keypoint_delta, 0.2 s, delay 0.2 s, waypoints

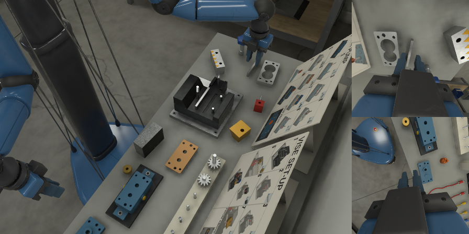R -369 809 342, 33 93 13, 74 -17 -65, 16. L 244 911 894, 0 100 0, -83 0 56, 26. Base. Camera 973, -5 82 57, 100 6 0

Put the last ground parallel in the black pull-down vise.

R500499499500501500500501500 L501519499501499501501499502 B500499500
